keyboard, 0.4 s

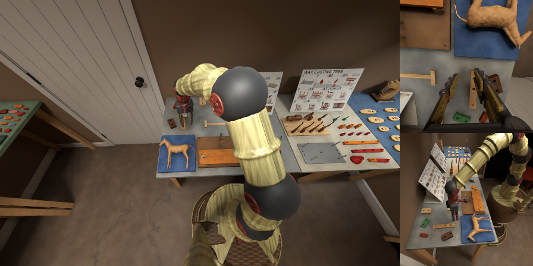R -81 701 508, 0 100 0, -99 0 -15, 42. Base. Head 0 58. Camera 801, 0 85 52, 100 0 0

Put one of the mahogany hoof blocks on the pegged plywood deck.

> a40 f6 w84 e8
